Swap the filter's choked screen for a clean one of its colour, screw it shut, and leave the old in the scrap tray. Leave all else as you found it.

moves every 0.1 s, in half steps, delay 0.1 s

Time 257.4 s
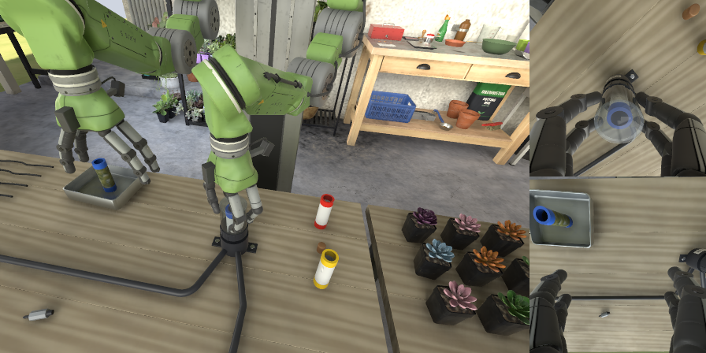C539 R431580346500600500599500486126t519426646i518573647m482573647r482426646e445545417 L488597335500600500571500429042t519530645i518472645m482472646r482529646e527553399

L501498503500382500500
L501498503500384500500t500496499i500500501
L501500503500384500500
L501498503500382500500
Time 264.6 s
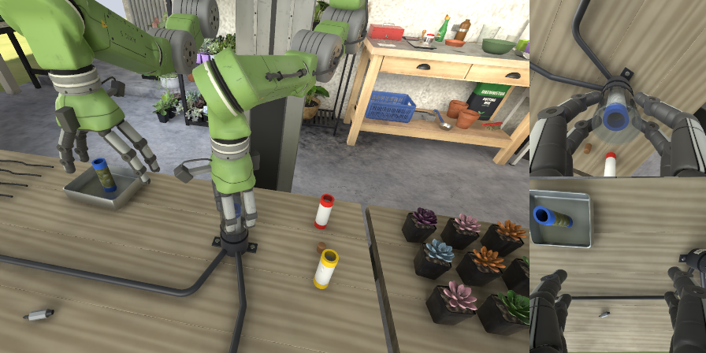C539 R431580346500600500599500486126t519426646i518573647m482573647r482426646e445545416 L488598335500600500462500592041t519528646i518471646m482470647r482528647e529539401

L502498501500396500500
L501498503500384500500t500501500r500501500
L501500503500382500500
L501500503498382499500t499501500r500501500
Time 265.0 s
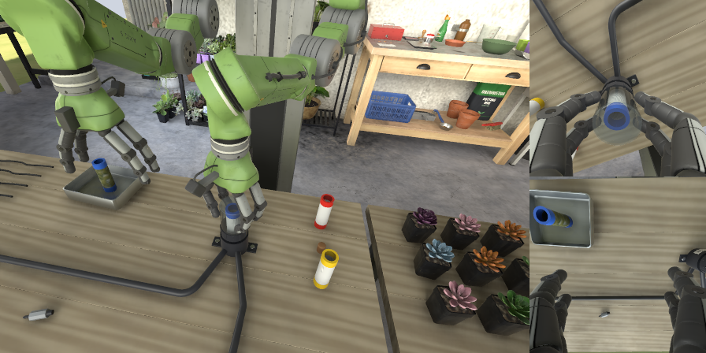C539 R431580346500600500599500486126t519426646i518573647m482573647r482426646e445545416 L488598335500600500414500551043t519529646i518470646m482470647r482529647e528542401

L502498501498382499500
L502498501500382500500i500499500m500499500r500501500
L501498503500382500500
L501500503500384500500t500501500
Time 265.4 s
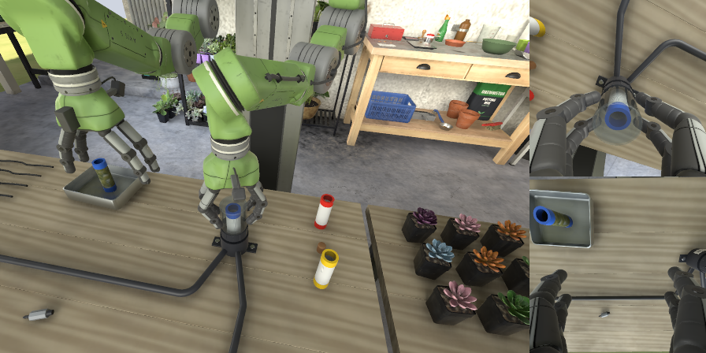C539 R431580346500600500599500486126t519426646i518573647m482573647r482426646e445545416 L489598335500600500402500478044t518530646i518470646m482470647r482530647e528546401

L502498501500384500500
L502498501500382500500
L502498501500382500500
L501498503500382500500
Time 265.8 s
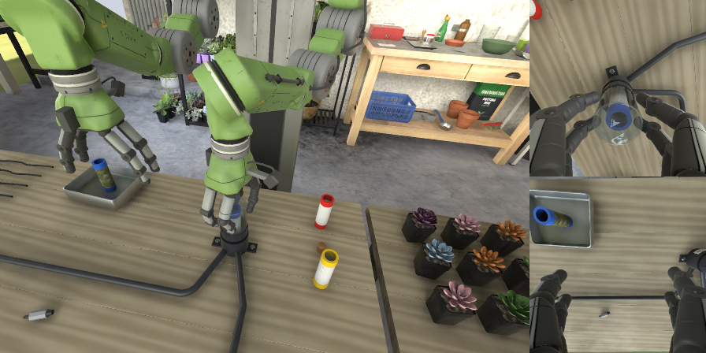C539 R431580346500600500599500486126t519426646i518573647m482573647r482426646e445545416 L489598335500600500462500408045t518531646i518469646m482469647r482531647e528549400

L501500503500382500500
L501500503500384500500
L501498503500384500500
L502498501500382500500
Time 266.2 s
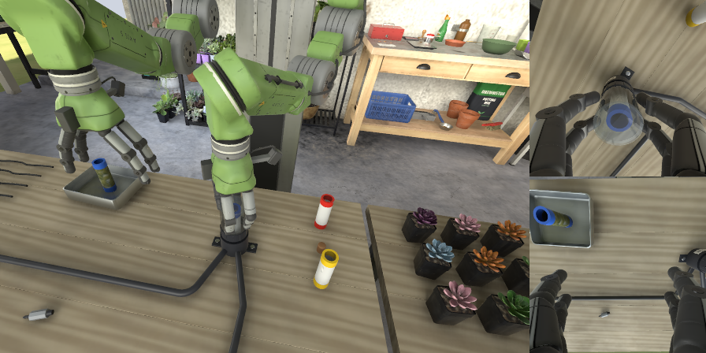C539 R431580346500600500599500486126t519426646i518573647m482573647r482426646e445545417 L488598335500600500545500410045t518531646i518469646m482469647r482531647e528552400

L502498501500382500500
L501500503500382500500
L501498503500382500500
L501500503500382500500
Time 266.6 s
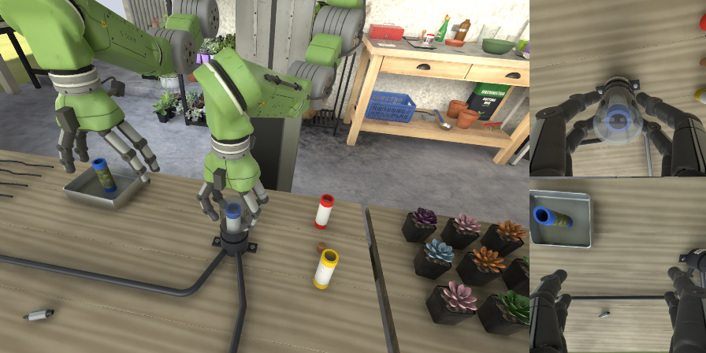C539 R431580346500600500599500486126t519426646i518573647m482573647r482426646e445545417 L489598335500600500597500475045t518531646i518469646m482469647r482531647e527555399

L502498501500382500500
L502500501500382500500
L502498501500384500500
L501498503500382500500
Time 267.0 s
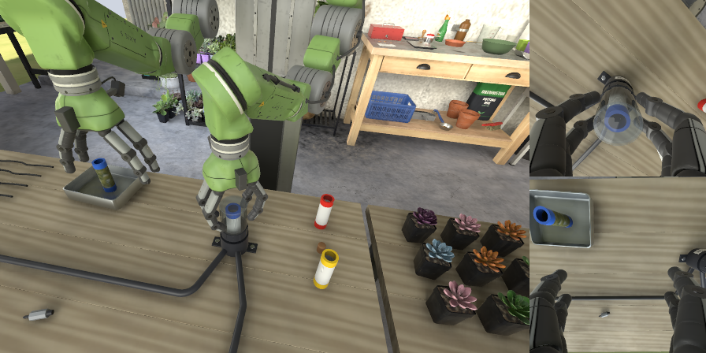C539 R431580346500600500599500486126t519426646i518573647m482573647r482426646e445545417 L488598335500600500588500548045t518531646i518469646m482469647r482531647e527557399

L501498503500382500500
L502498501500382500500
L502498501500384500500
L501498503499384502500
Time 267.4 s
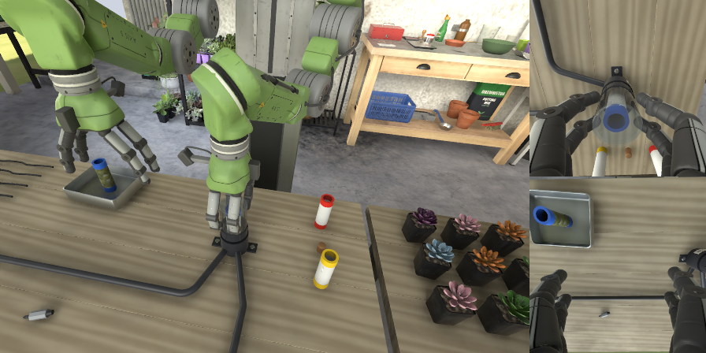C539 R431580346500600500599500486126t519426646i518573647m482573647r482426646e445545417 L488598335500600500511500599045t518531646i518469646m482469647r482531647e527559398

L501498503499408502500
L503498504500452500500
hold
hold
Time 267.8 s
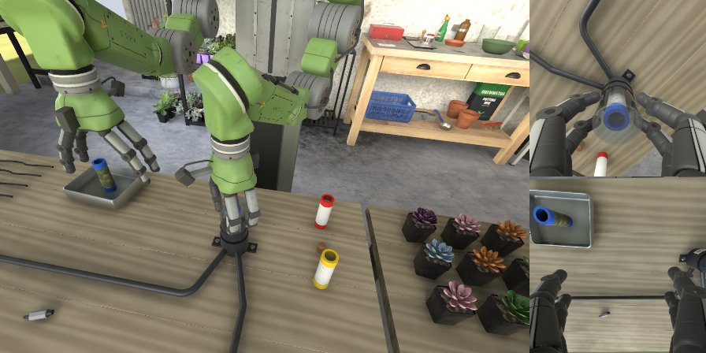C539 R431580346500600500599500486126t519426646i518573647m482573647r482426646e445545417 L489598335500600500450500587045t518531646i518469646m482469647r482531647e527560398

hold
L502498501t500496500i500504500m500505500r500495500
hold
Lt500496500i500504500m500505500r500495500
L501498503500504500500t500501500i500501500m500501500r500499500
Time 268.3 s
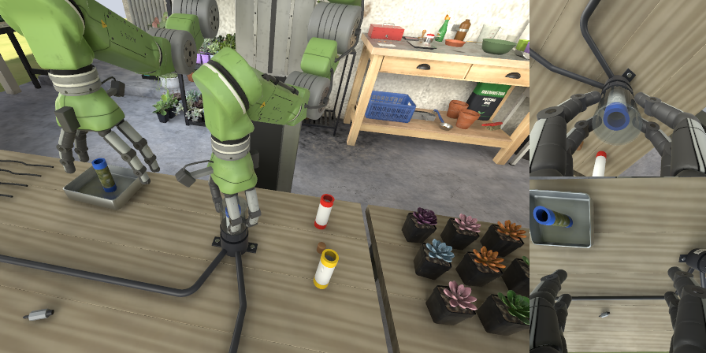C539 R431580346500600500599500486126t519426646i518573647m482573647r482426646e445545417 L489598335500600500450500587041t518528646i518471646m482471647r482528647e527560398

L501500503498524499500t500489497i500517495m500518495r500482495
L501500503500546500500t500477492i500533487m500533486r500467486
L501498503500574500500t500470488i500541480m500542479r500458479
L501498503500598500500t500474489i500538482m500539481r500462481
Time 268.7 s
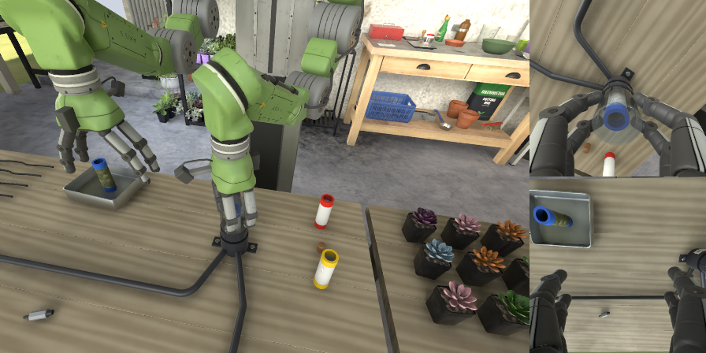C539 R431580346500600500599500486126t519426646i518573647m482573647r482426646e445545417 L489598335500600500465500594036t519526646i518473646m482474646r482526646e527560398

L499498502500608500500t499478491i500535485m500534485r500466484
L499498502500610500500t499481493i500531488m500531487r500469487
L499498502500610500500t499483494i500529489m500528489r500472489
L499498502500610500500t499484494i500527490m500527490r500473489
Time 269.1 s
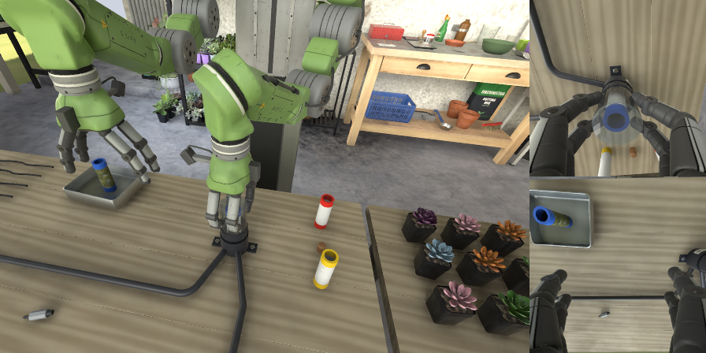C539 R431580346500600500599500486126t519426646i518573647m482573647r482426646e445545417 L489598335500600500528500596035t519524645i518474646m482475646r482525646e527559398

L499498502500610500500m500526490r500474490
L501498503500610500500t499484495i500526491m500525491
L501498503500610500500
L501498503500610500500m500526490
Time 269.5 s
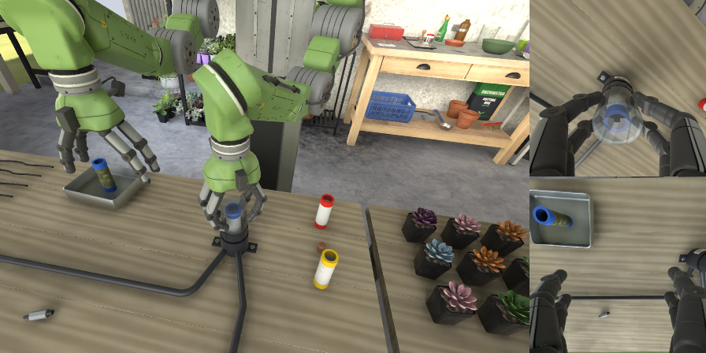C539 R431580346500600500599500486126t519426646i518573647m482573647r482426646e445545417 L489598335500600500593500538035t519525646i518474646m482475646r482525646e527558399

L500498504500610500500
L501498503500610500500
L501498503500610500500m501525491r501474490
L501498503500610500500
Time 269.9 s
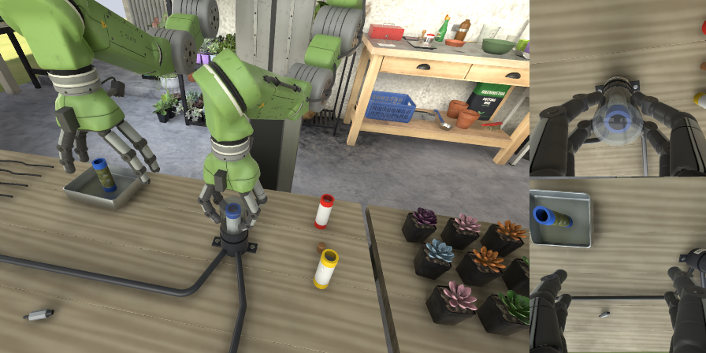C539 R431580346500600500599500486126t519426646i518573647m482573647r482426646e445545417 L489598335500600500592500460035t519525646i518474646m482475646r482525646e527556399

L501498503500610500500
L501498503500610500500i501525491m501524491
L501498503500610500500i501525491m501524491
L501498503500610500500t499484495i501525492m501524492r501475491
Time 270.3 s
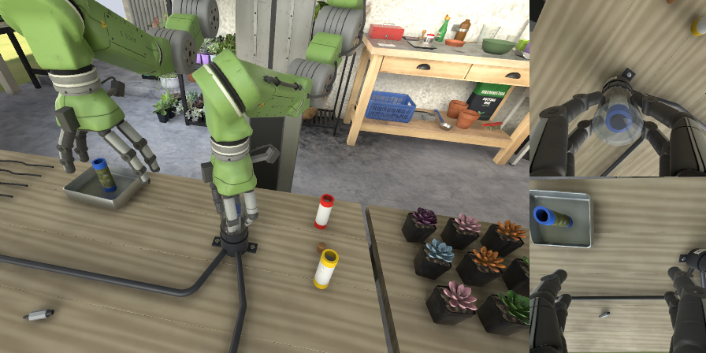C539 R431580346500600500599500486126t519426646i518573647m482573647r482426646e445545417 L489598335500600500535500406036t519525646i518474646m482475646r482525646e528553399

L501498503500610500500
L501498503500610500500
L501498503500610500500t499485495i501525491m501524491r501475491
L501498503500610500500i501524491m501524491r501476491
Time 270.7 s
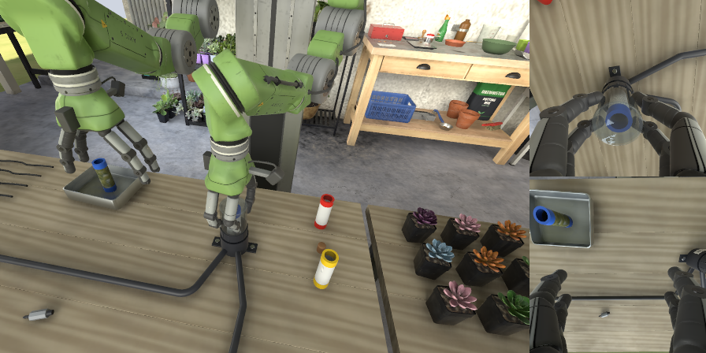C539 R431580346500600500599500486126t519426646i518573647m482573647r482426646e445545417 L489598335501600500457500410036t519525646i518474646m482475646r482525646e528551400

L501498503500610500500i501524492m501523492r501476491
L501498503502610501500i501524492m501523492r501476491
L502498501502610501500i501524492m501523492r501476492
L502498501499608502500i501524492m501523492r501476492
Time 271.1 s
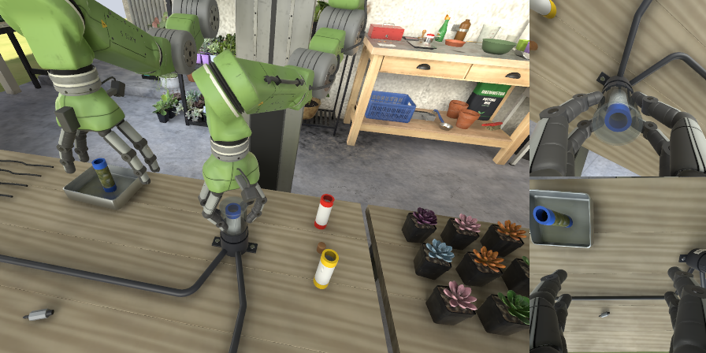C539 R431580346500600500599500486126t519426646i518573647m482573647r482426646e445545417 L489599335500600500405501467036t519525646i518473646m482475646r482525646e528548400

L501498503499608502500i501524492m501523492r501476491
L501498503500610500500i501524491m501523492r501476491
L501498503500610500500i502524492m502523492r502476491
L501498503500606500500i502524492m502523492r502476491
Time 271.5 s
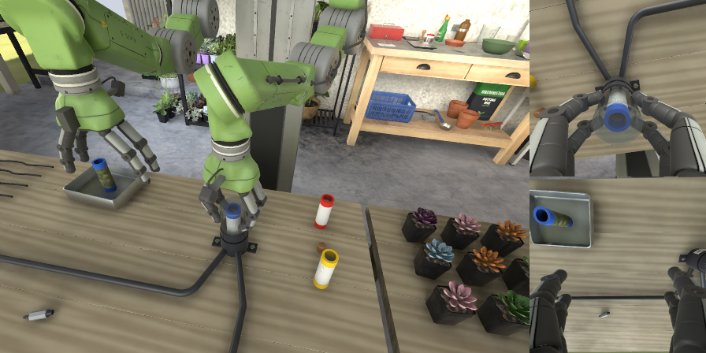C539 R431580346500600500599500486126t519426646i518573647m482573647r482426646e445545416 L489599335500600500410500545036t519525646i518473646m482474646r482525646e528545401

L499498502500588500500i502524491m502523492r502476491
L499498502500564500500i502524492m502523492r502476491
L499498502500536500500i502524491m502523492r502476491
Li502524492m502523492r502476491
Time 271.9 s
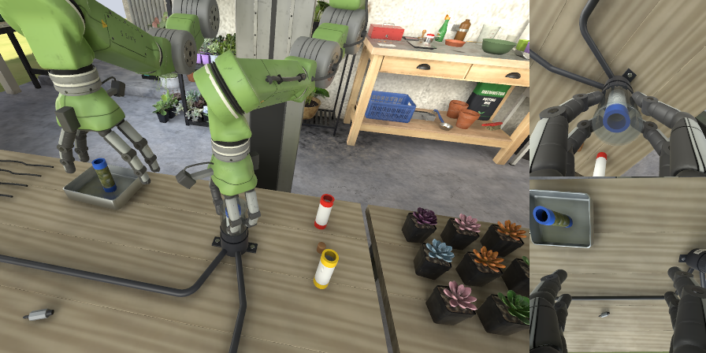C539 R431580346500600500599500486126t519426646i518573647m482573647r482426646e445545416 L489599335500600500455500589036t519525646i518474646m482474646r482525646e529543401

Li502524492m502523492r502476491
Li502524492m502523492r502476491
Lt499489496i501519494m501518494r501482494
Lt500496499i501507499m501506499r501494499
Lt500501500i500499500m500499500r500501500
Lt500501500i500499500m500499500r500501500
L501498503500498500500t500502500i500498500m500499500r500501500
Lt500502500i500498500m500498500r500502500
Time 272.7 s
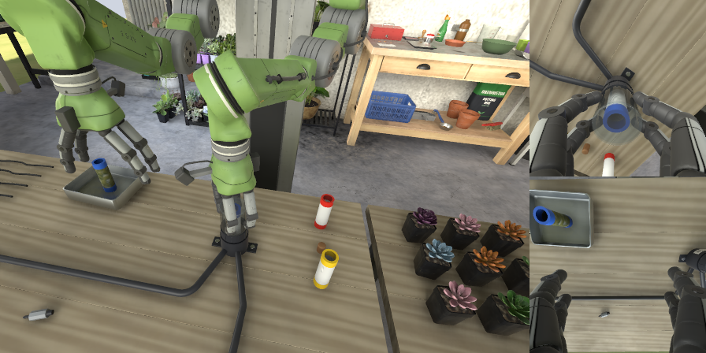C539 R431580346500600500599500486126t519426646i518573647m482573647r482426646e445545416 L489599335500600500460500592039t519527646i518472646m482472647r482527647e528542401

L500500500500490500500t500502500
L500500500500452500500
L501498503500412500500
L503498504500390500500
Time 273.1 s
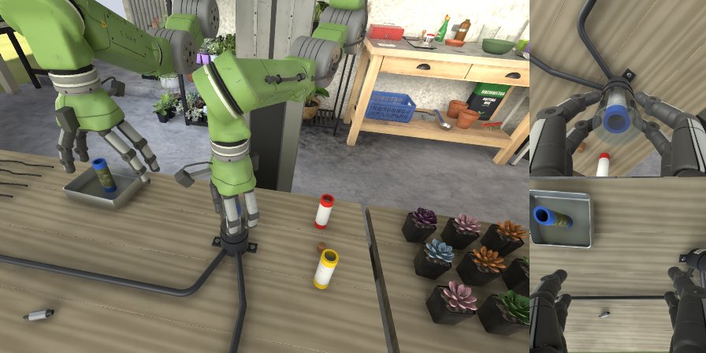C539 R431580346500600500599500486126t519426646i518573647m482573647r482426646e445545416 L488599335500600500447500585043t519529646i518470646m482470647r482529647e528543401

L502498501498394499500
L502498501498432499500r500501500
L501498503500474500500t499501500m500499500
hold
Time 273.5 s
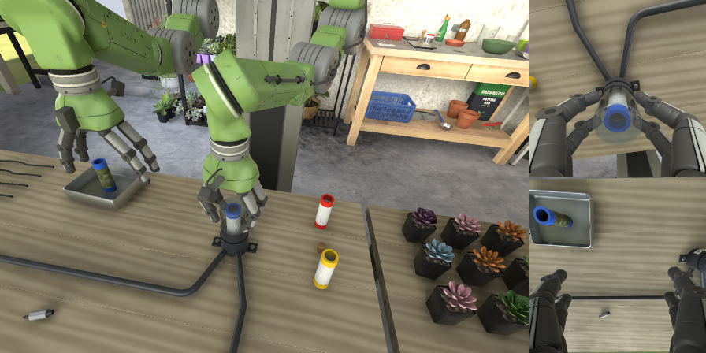C539 R431580346500600500599500486126t519426646i518573647m482573647r482426646e445545417 L489598335501600500406501533043t519529646i518470646m482470647r482529647e528545401

Lr500501500
Lt500498501i500502500m500503500r500497500
Lt500496501i500505500m500505500r500495500
hold
Lt500499500i500501500m500501500r500499500
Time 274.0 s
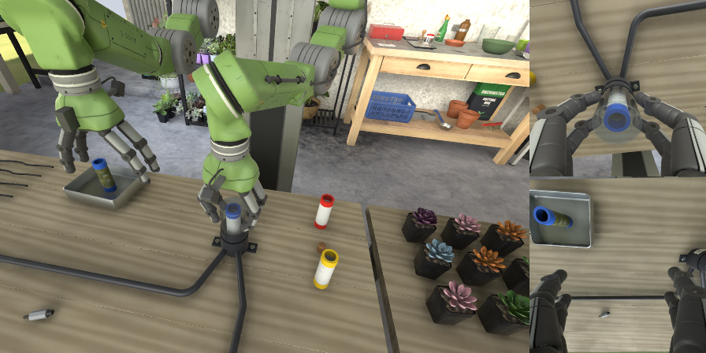C539 R431580346500600500599500486126t519426646i518573647m482573647r482426646e445545416 L489599335500600500405500531041t519528647i518471646m482471647r482528647e528545401

L501500503500504500500t500489496i500516495m500516495r500484495
L501500503500520500500t500478492i500530488m500531488r500470488
L501500503499540502500t500475490i500535485m500535485r500465485
L502498501499566502500t500478492i500532487m500532487r500468487
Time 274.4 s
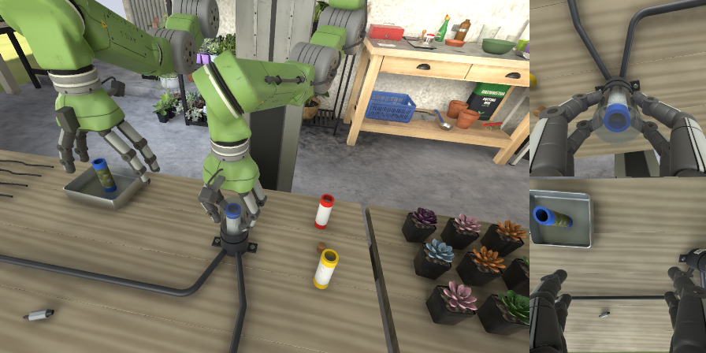C539 R431580346500600500599500486126t519426646i518573647m482573647r482426646e445545416 L489599335500600500407500537036t519525646i518473646m482474646r482525646e528545401

L502498501500582500500t499481493i500530489m500529489r500471489
L502498501500574500500t499483494i500527490m500527490r500474490
L500498500500554500500t499484494i500525491m500525491r500475491
L500498500500530500500t499485495i500524492m500523492r500476492
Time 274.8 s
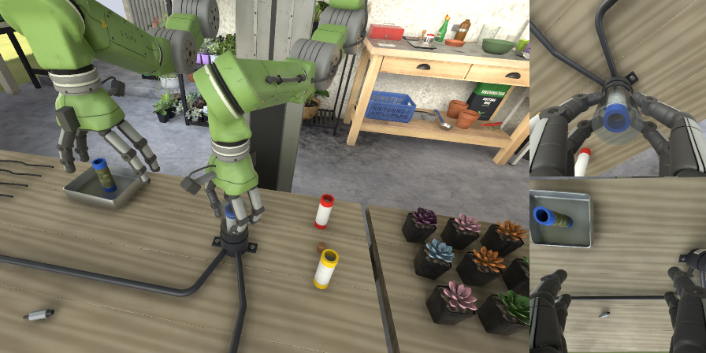C539 R431580346500600500599500486126t519426646i518573647m482573647r482426646e445545417 L489599335500600500436500577035t519525646i518474646m482475646r482525646e529543401

Li500523492r500477492
Lm500522492
Lr500477492
Lt500489497i500518495m500517495r500483495
Lt500496499i500506499m500506499r500494499
Lt500501500i500499500m500499500r500501500
Lt500501500i500499500m500499500r500501500
Lt500501500i500498500m500499500r500501500
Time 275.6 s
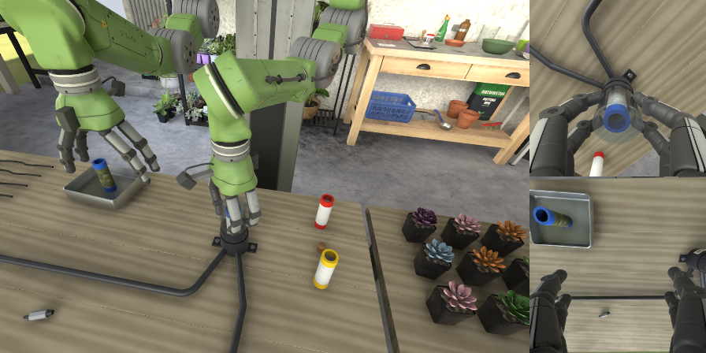C539 R431580346500600500599500486126t519426646i518573647m482573647r482426646e445545416 L489599335500600500447500585039t519527646i518472646m482473646r482527646e528543401

Lt500502500i500498500m500498500r500502500
L501498503500492500500i500498500
L501498503500460500500t500502500m500498500r500502500
L501500503500426500500i500501500
L501500503498408499500i500501500
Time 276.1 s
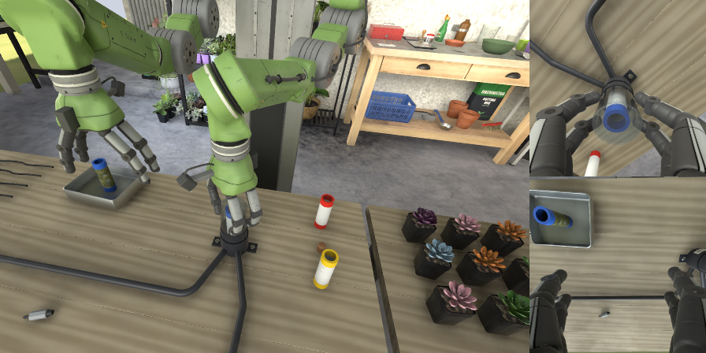C539 R431580346500600500599500486126t519426646i518573647m482573647r482426646e445545416 L489599335500600501438500578043t519529646i518470646m482471646r482529647e528543401

L501498503498410499500
L502498501500444500500i500499500
L502498501499478502500
L501500503
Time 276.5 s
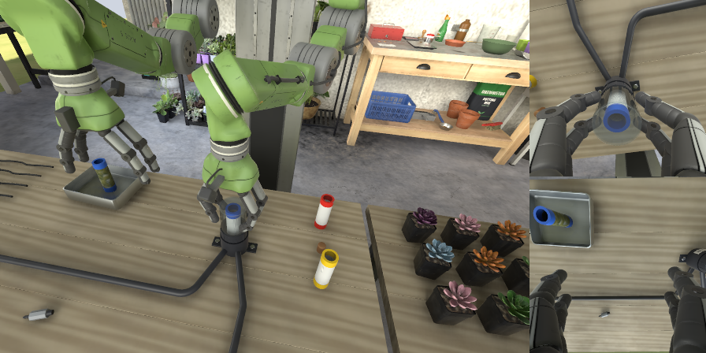C539 R431580346500600500599500486126t519426646i518573647m482573647r482426646e445545416 L489599335500600500405500533043t519530646i518470646m482470646r482530647e528546401

L501500503500500500500
hold
hold
Lt499498500i500502500m500502500r500497500
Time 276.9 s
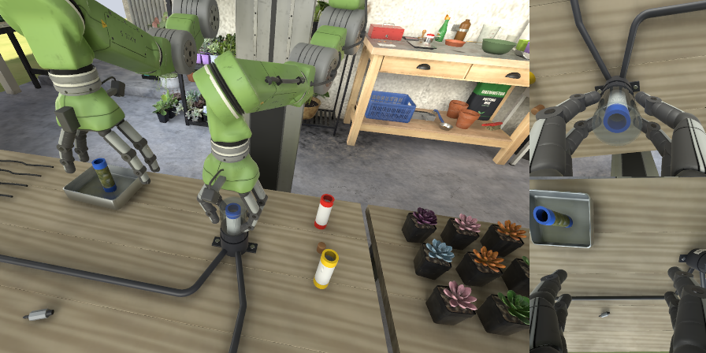C539 R431580346500600500599500486126t519426646i518573647m482573647r482426646e445545416 L488599335500600500405500531044t519530646i518470646m482470646r482530647e528546401

Lt499495500i500504500m500504500r500495500
L501498503500502500500
L501498503500506500500t500499500i500500501m500500501r500499500
L501498503500520500500t500489497i500516496m500517496r500483495
L501498503500540500500t500479492i500532487m500532487r500468487
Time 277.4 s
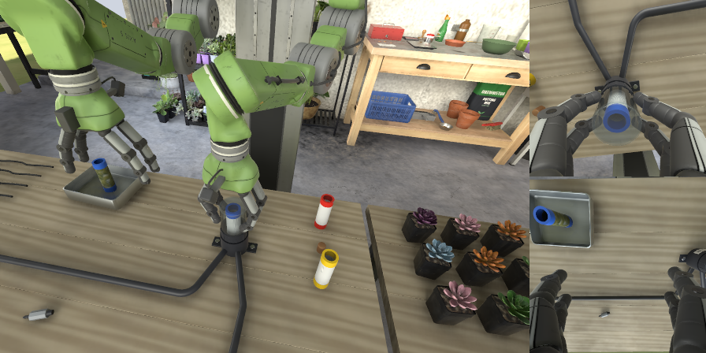C539 R431580346500600500599500486126t519426646i518573647m482573647r482426646e445545416 L488599335500600500406500534040t518527647i518471647m482471647r482527647e528546401

L502500501500564500500t500474489i500539482m500539482r500462482
L502498501499580502500t500478491i500533486m500534485r500468486
L502498501499574502500t499481493i500529489m500530488r500471488
L501498503500556500500t499483494i500526491m500527490r500473490
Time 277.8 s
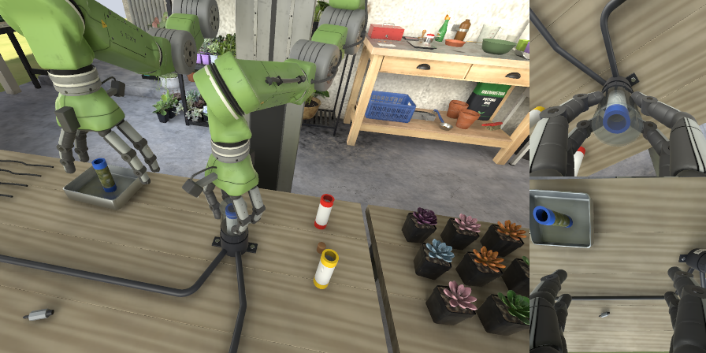C539 R431580346500600500599500486126t519426646i518573647m482573647r482426646e445545417 L489599335500600500427500568034t520524646i518474646m482474646r482525646e528544401

L501496503500530500500t499484494i500525491m500526490r500475490
L501498503500510500500t499485495i500524492m500525491r500476491
Li500523492m500524492
Lr500477492
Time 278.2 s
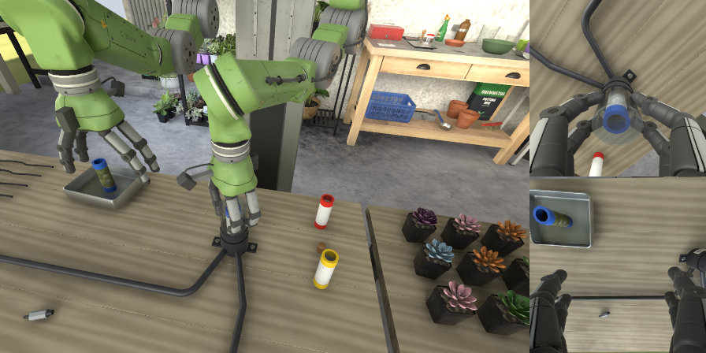C539 R431580346500600500599500486126t519426646i518573647m482573647r482426646e445545416 L489599335500600500447500585035t520524646i518474646m482474646r482525646e529543401

Lt499489496i500518494m500518494r500482494
Lt500496499i500506499m500506499r500494499
Lt500501500i500499500m500499500r500501500
Lt500501500i500499500m500499500r500501500
L502498501t500502500i500499500m500499500r500501500
Lt500502500i500499500m500499500r500502500
L502498501500492500500t500502500i500498500m500498500r500502500
L501498503500460500500
L501498503498426499500r500501500
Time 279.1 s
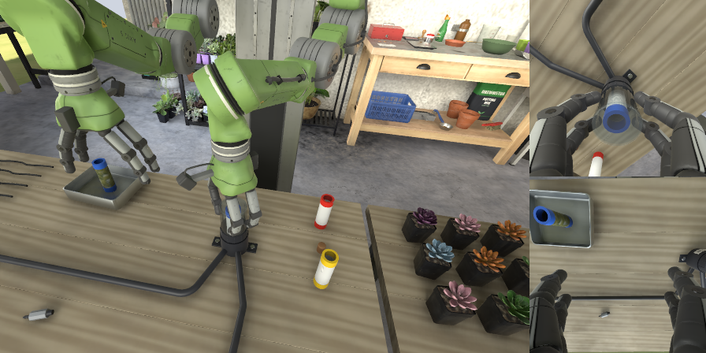C539 R431580346500600500599500486126t519426646i518573647m482573647r482426646e445545416 L489599335500600500445500584042t520528646i518471646m482471646r482528646e528543401

L502500501498410499500t500501500r500501500
L501500503500412500500t499501500r500502500
L502498501500444500500t499502500
L502498501500478500500
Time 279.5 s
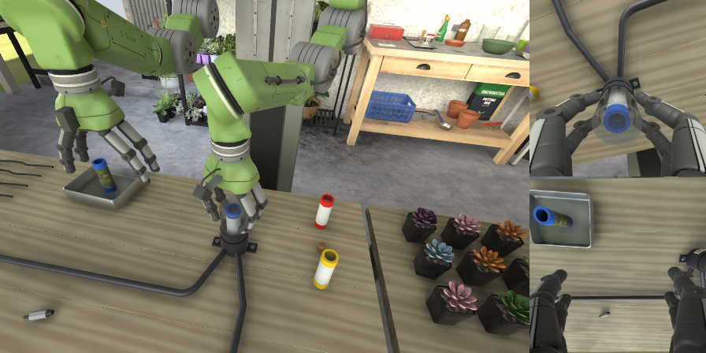C539 R431580346500600500599500486126t519426646i518573647m482573647r482426646e445545416 L489599335500600500408500540044t519529646i518469646m482469646r482529646e528545401

hold
hold
Lt500498500i500502500m500502500r500498500
Lt500496500i500504500m500505500r500495500
hold
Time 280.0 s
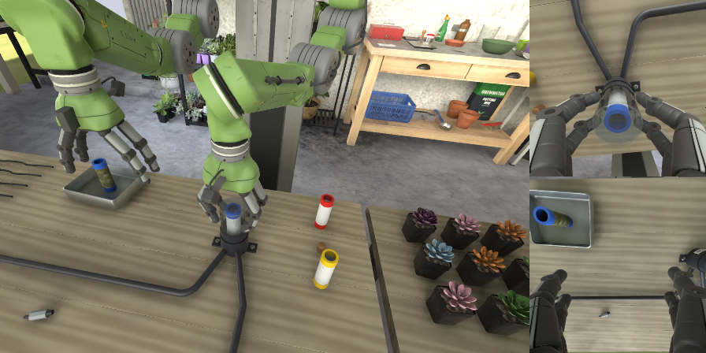C539 R431580346500600500599500486126t519426646i518573647m482573647r482426646e445545416 L489599335500600500405500531044t519530646i518470646m482470646r482530646e528546401

L501498503499504502500t500496500i500504500m500505500r500495500
L501498503499520502500t500496499i500507498m500508498r500493498
L501500503500542500500t500484495i500525492m500525491r500476492
L501500503500566500500t500474489i500539482m500538482r500462482
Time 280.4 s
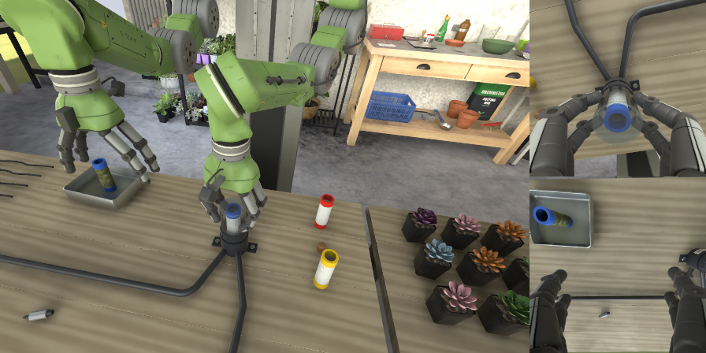C539 R431580346500600500599500486126t519426646i518573647m482573647r482426646e445545416 L489599335500600500408500540038t519527646i518473646m482473646r482526646e529546401

L499498502500582500500t500474489m500538482r500462482
L499498502500574500500t499477491i500535484m500535484r500465484
L499498502500556500500t499479492i500532486m500532486r500468486
L499498502500530500500t499481493i500531487m500531487r500470487
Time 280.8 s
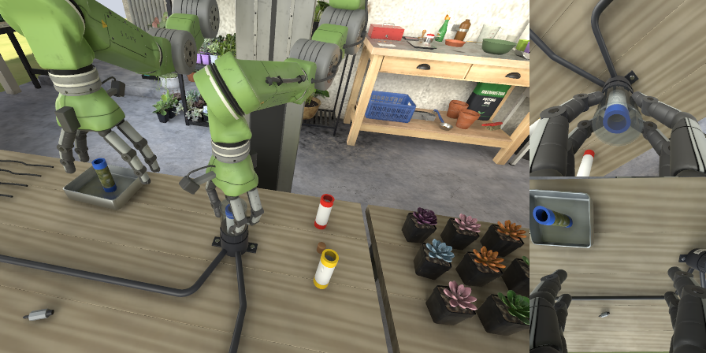C539 R431580346500600500599500486126t519426646i518573647m482573647r482426646e445545416 L489599335500600500440500580034t519525645i518475646m482475646r482525646e528544401

Li500529488m500529488r500471488
Lt499482494i500529489r500472489
Li500528489m500528489
Lt499487496i500522493m500522493r500479493
Lt500495499i500508498m500508498r500492498
Lt500501500i500499500m500499500r500501500
Li500499500m500499500r500501500
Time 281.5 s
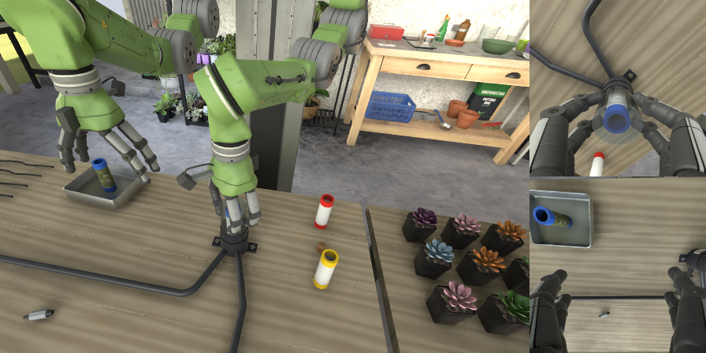C539 R431580346500600500599500486126t519426646i518573647m482573647r482426646e445545416 L489599335500600500447500585038t519526646i518473646m482473646r482526646e528543401

Lt500502500i500499500m500499500r500501500
Lt500502500i500499500m500499500r500502500
L501498503500492500500
L501498503500460500500i500499500
L502500501500426500500t500499500
Re499502497 L502500501500408500500e501506498
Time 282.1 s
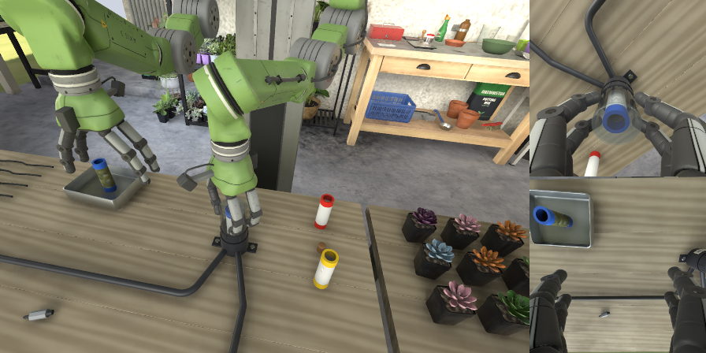C539 R431580346500600500599500486126t519426646i518573647m482573647r482426646e445545416 L488599335500600500438500578042t519528646i518471646m482471646r482528646e528543401

L501498503498412499500m500501499
L501498503500444500500
L501498503499478502500
Lm500501500
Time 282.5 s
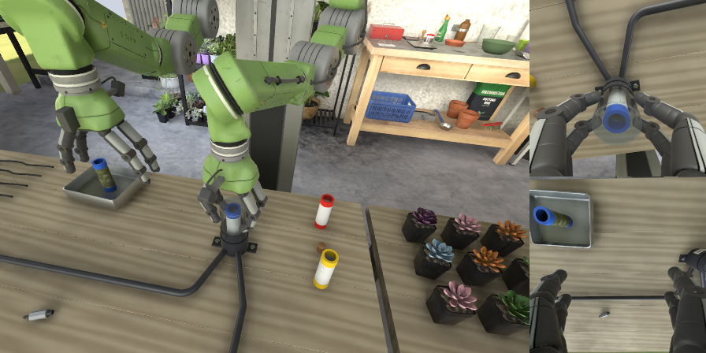C539 R431580346500600500599500486126t519426646i518573647m482573647r482426646e445545416 L488599335501600500406500535041t519528646i518471646m482471646r482529646e528545401

hold
Lt499499501i500502501m500501501r500498501
Lt499497501i500504501m500504501r500496501
Lr500496500
Lt500496499i500507498m500507499r500493498
